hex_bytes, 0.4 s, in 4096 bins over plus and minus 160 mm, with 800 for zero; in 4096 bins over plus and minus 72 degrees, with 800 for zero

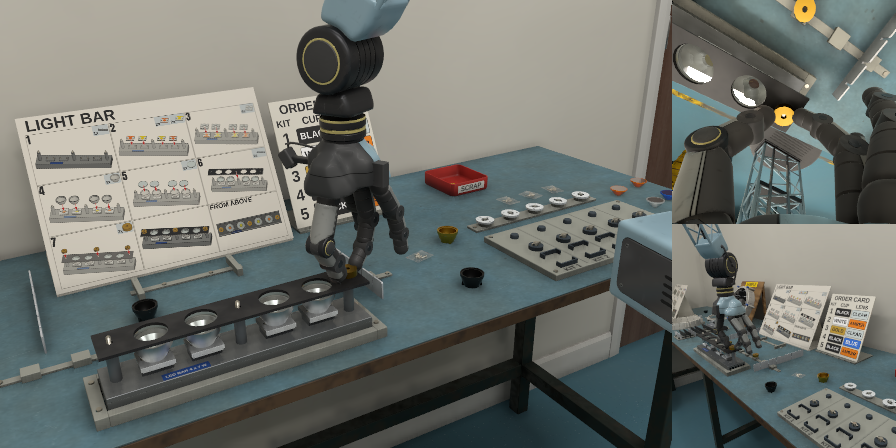R 0 402 817, 0 100 -1, 58 1 81, 19, tips 0 -22 175, 30 95 177, 0 20 178, -30 94 176. Base. Camera 1308, -2 39 92, 100 4 0

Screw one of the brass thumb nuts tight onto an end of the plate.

7FF8038038047FBD11F92800800800800800800800800800800800800800800800
